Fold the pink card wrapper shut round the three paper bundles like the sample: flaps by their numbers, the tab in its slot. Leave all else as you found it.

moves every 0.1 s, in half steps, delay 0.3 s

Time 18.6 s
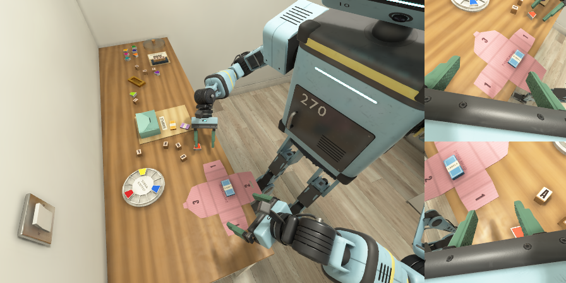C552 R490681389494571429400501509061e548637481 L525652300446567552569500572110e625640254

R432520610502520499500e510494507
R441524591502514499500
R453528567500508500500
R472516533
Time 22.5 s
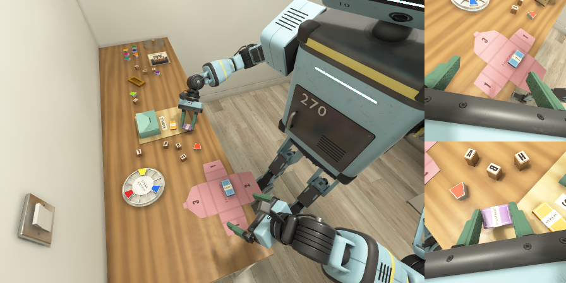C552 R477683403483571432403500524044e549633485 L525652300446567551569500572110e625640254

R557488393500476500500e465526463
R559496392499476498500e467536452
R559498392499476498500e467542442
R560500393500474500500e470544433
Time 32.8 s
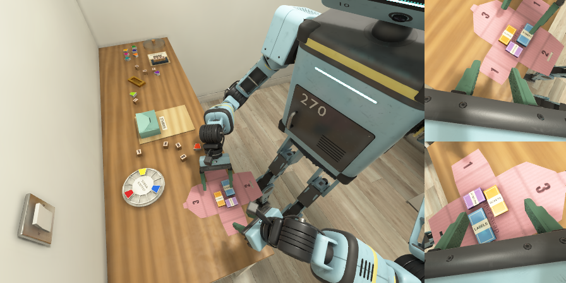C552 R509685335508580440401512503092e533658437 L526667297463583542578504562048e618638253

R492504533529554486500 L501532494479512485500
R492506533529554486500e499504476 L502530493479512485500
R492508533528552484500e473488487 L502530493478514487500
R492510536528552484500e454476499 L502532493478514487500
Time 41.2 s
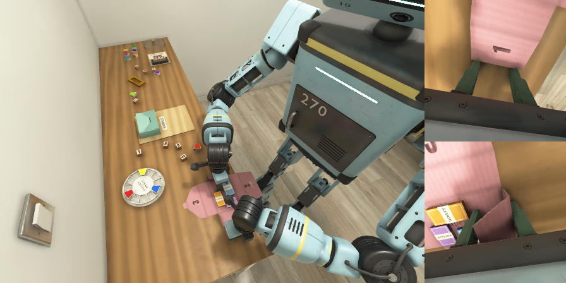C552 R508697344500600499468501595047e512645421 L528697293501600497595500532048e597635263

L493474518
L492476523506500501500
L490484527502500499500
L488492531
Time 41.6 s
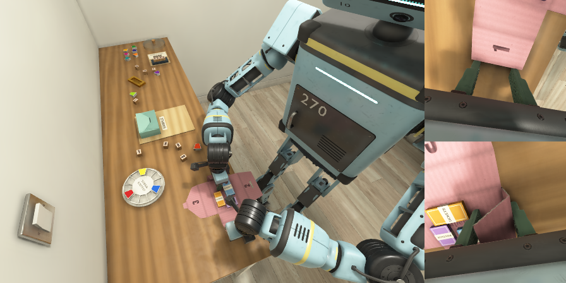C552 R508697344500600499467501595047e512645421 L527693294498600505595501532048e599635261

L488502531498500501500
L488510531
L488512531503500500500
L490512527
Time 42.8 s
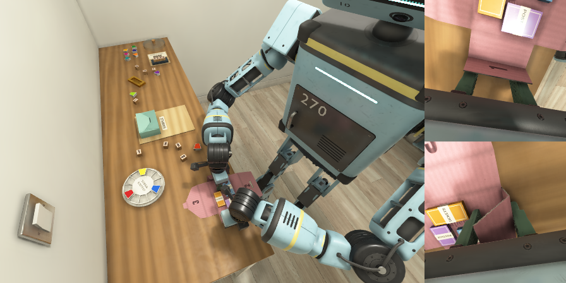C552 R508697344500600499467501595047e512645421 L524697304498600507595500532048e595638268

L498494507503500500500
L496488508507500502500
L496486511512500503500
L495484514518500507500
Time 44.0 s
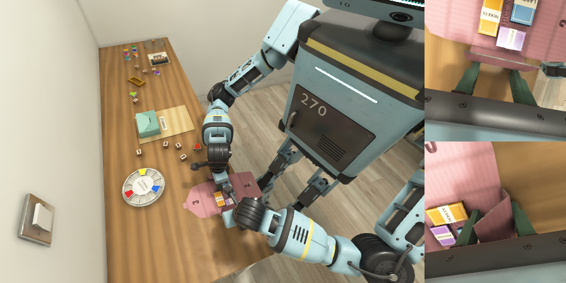C552 R508697344500600499467501595047e512645421 L522691311488593534595500532048e601640266

L493504518514500505500
R502508499500502500503
R500498500486500495500 L502500486499500498500
R498486501470500490518 L509500468496500498500
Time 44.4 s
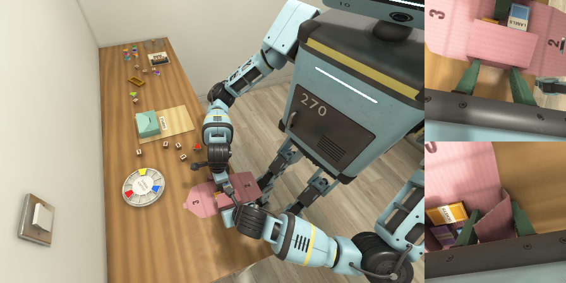C552 R508697344500600499467501595047e512645421 L520691316483585550595501532048e603644268

R491474502463500487500 L513504460
R487468500463500487522 L514512465496500498500
R481464494466500488500 L508512477
R478464491470500490510 L503506490
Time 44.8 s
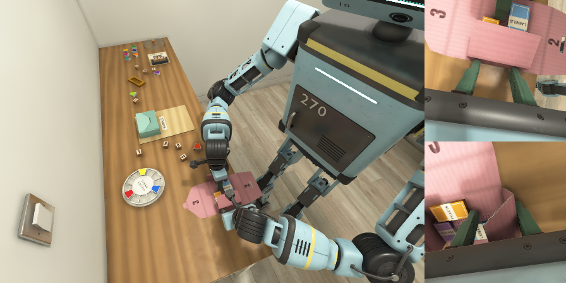C552 R508694344505599485468516593068e513645431 L521691312483586549595500532048e605643265

R484468485478500494500 L498498504501500502500
R493476478486500495500 L496494515504500502500
R501480474 L494490522508500501500
R505484479 L492492523512500503500
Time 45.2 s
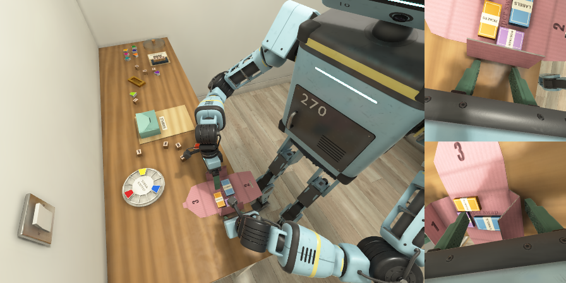C552 R504687343513592462471540587092e513643439 L522693308484586548595500532048e606642264

R509486478497500500500 L492496523515500506500
R510484473 L494500519516500505500
R510478470494500499500 L497502512519500506500
R509476468493500498500 L499504508519500506500
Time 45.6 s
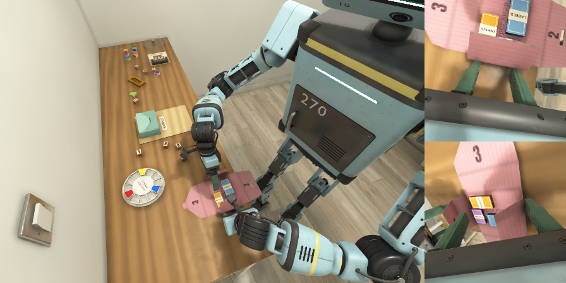C552 R504682338514590458471544585092e513643435 L521691313482583553595500532048e606644266

R510490473500500500500 L500502503514500505500
R507508480510500503500 L500500500510500503500
R506520485522500506500 L500502497510500503500
R506526488532500509504 L500502497510500503500
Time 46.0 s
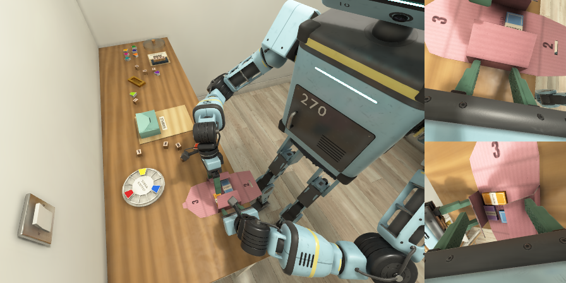C552 R506678331515588455472548583092e512644430 L520691315478574564595500532048e608646267

R504524489537500513500 L501500494508500504500
R503522490538500514505 L504502495508500504500
R503520490537500513500 L502502496507500502500
R502520493536500511500 L500500497506500501500
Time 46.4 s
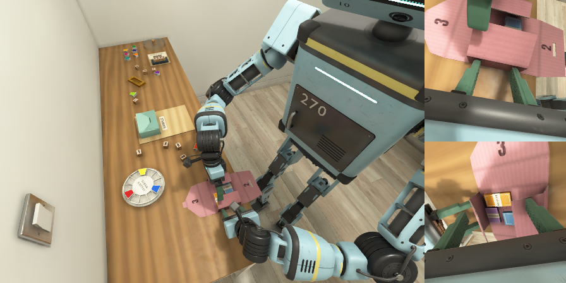C552 R508682328510595471469530590096e510643418 L520691315477569569595500532048e609647268

R502514496523500508500
R502510499511500504500
hold
hold
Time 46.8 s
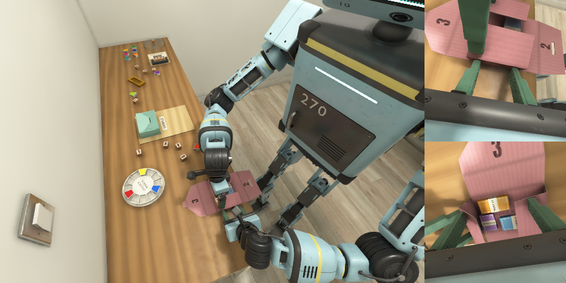C552 R508686326501600497467503595101e510640404 L521691314476565572595500532048e610647268

hold
R499504506 L498500507
R497504510 L496500511
R497504512 L497500512
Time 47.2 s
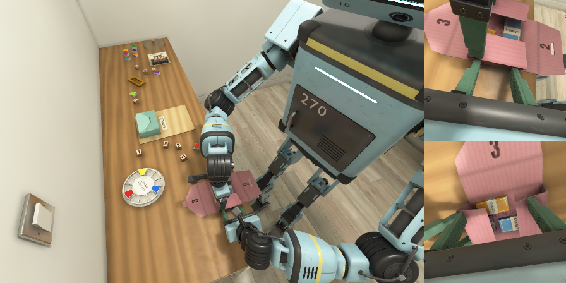C552 R508687327500600500468500595101e510640403 L521691314476565572595500532048e610647268

R497506510
R499506506 L504494499
L518488491500500500460
L552486496498492501460
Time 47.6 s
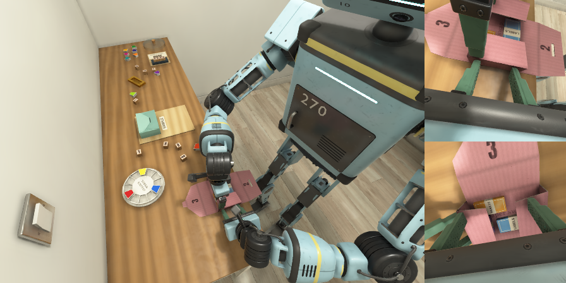C552 R507687328500600499467501595101e510640405 L520691315476566571595500532048e610648268

L586488508498482501460e608520477
R500506503 L607502523498470501472
L608518532497460502500
L596540546498456504500
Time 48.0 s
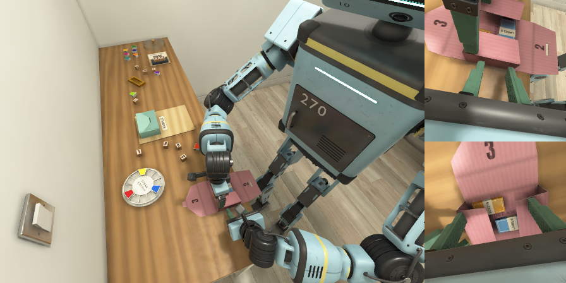C552 R507687328500600499467501595101e510640406 L528689315472566570593501536021e622649264

L579556556498456504500
L542570566498458504500
L504574569497464502500
L479562555498478501500
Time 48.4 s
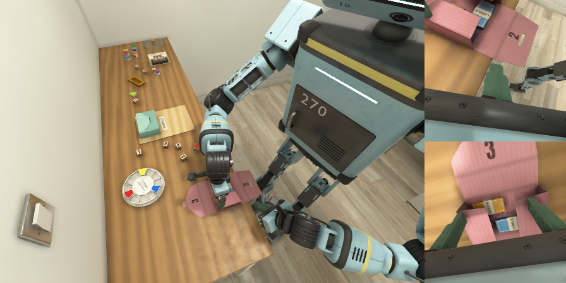C552 R507687328500600499467501595101e509640406 L552696325450567555576504565000e652654269

L467538537498492501500
L478498517496506505500
L492462503493516510500
L496444495490522513500
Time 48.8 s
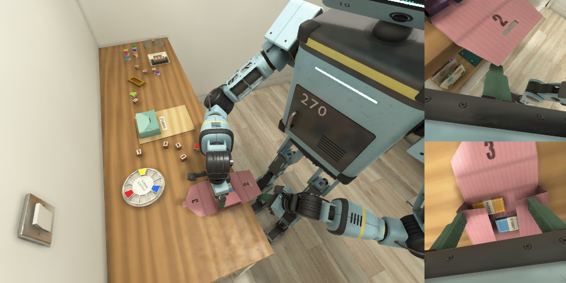C552 R507687329500600499468501595101e509640406 L549708337440566545564506577000e654663287

L492440493488526511500
L488440494487530512500
L485442494486534515514
L485448494484536515500
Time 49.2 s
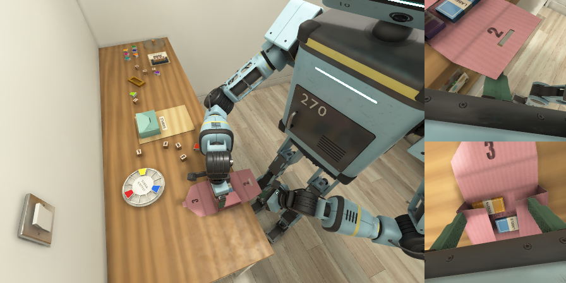C552 R507687328500600499467501595101e509640406 L548700337441564548572515568000e651660280

L484454492481534512522
L482462493483530510500
L478468491487524510508
L472476489495516506500
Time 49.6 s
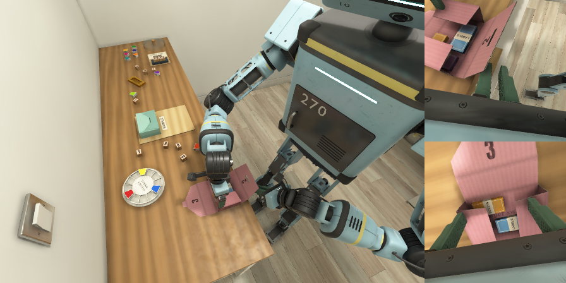C552 R507687328500600499467501595101e509640406 L545687335448565555585532543028e641655269

L465480486501508502500
L459486485503504498500
L456492485502500493500
L455502486504500492500
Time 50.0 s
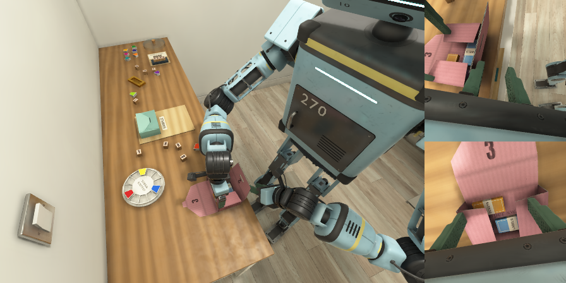C552 R507687328500600499467501595101e509640406 L540682333452566558588538530035e633652265

L456512485504500492500
L463520487502498493500
L470522490501498494500
L480522493
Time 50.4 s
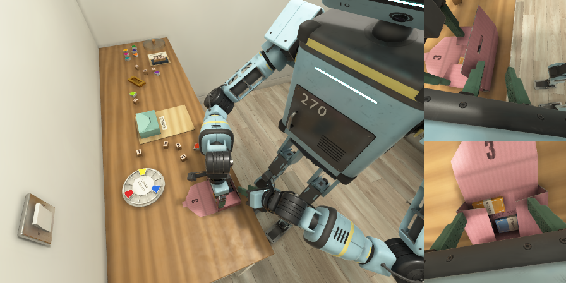C552 R507687328500600499467501595101e509640406 L530682330457567561590532530035e624650265

L488518494
hold
hold
L500502500
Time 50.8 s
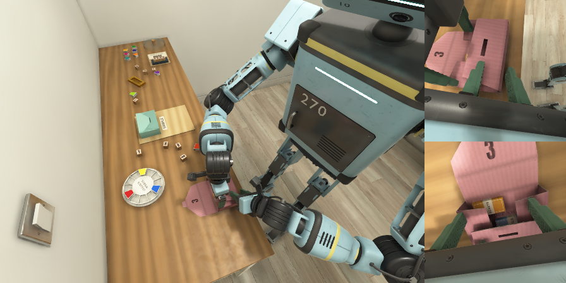C552 R507687328500600499467501595101e509640406 L525686328458567561591529531036e620651267

hold
hold
hold
L497500500
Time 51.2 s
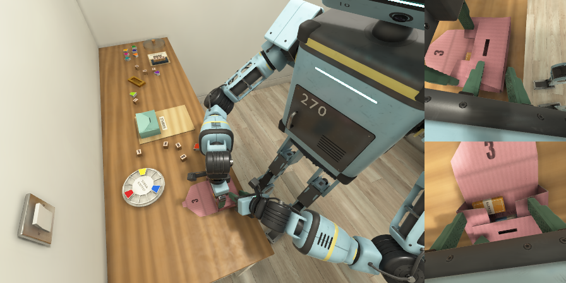C552 R507687328500600499467501595101e509640406 L525686328458567561591529531036e620651267

R500502503
R500492503 L497500500
R496480501502502499460
R468476491502504499460
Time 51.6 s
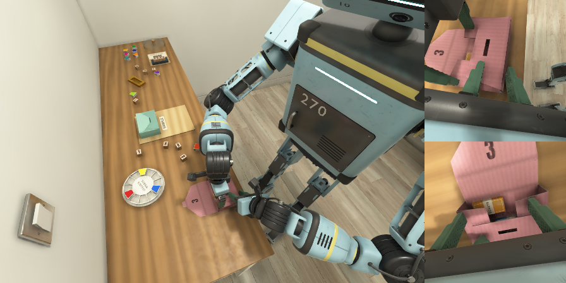C552 R507687329500600499467501595101e509640406 L525686328458567561591529531036e620651267

R441480484500506500460
R424492482500508497460
R420502482500512497460
R420512482502516499460
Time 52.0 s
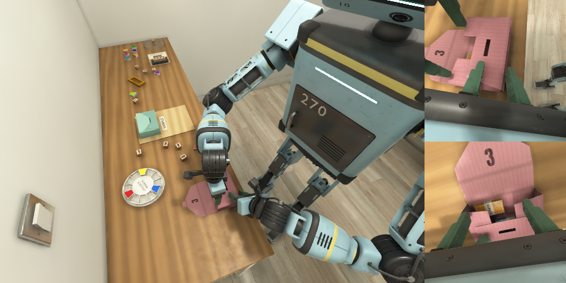C552 R501683327500600500470500595071e507637403 L525686328458567560590530531036e620651267

R422522483502516499460
R424532484500514497472
R428538486499512498500
R443544490500510500500
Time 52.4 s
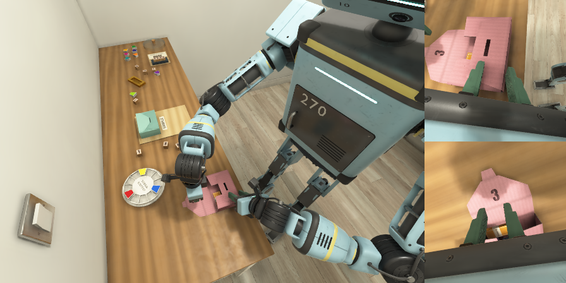C552 R483685323502600501480499598014e505632396 L525686328458567560591529531036e620651267

R460546493500506500500
R479538495
R492526499
R503514500
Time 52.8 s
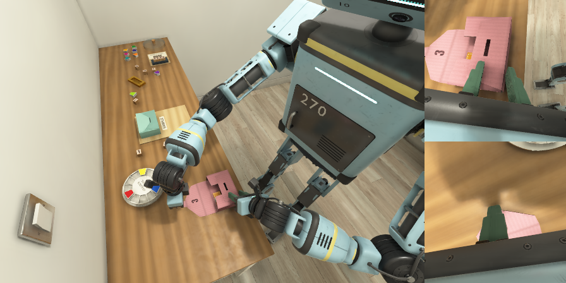C552 R470695321504600501488499599000e507627386 L525686328458567561591529531036e620651267

R510506503
R514504505
R514504505
hold
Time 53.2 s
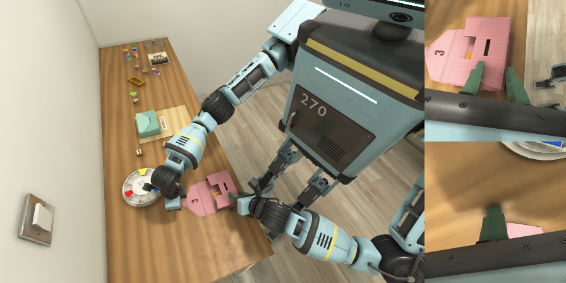C552 R470697321503600501487500599000e508628385 L525686328458567560591529531036e620651267

hold
hold
R506502501
R504502502502502499500
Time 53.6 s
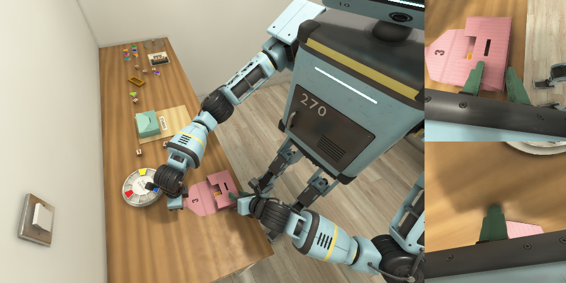C552 R471697321503600501488500599000e507629387 L525686328458567561591529531036e620651267

R504500502
R504496502
R506494501
R506494501
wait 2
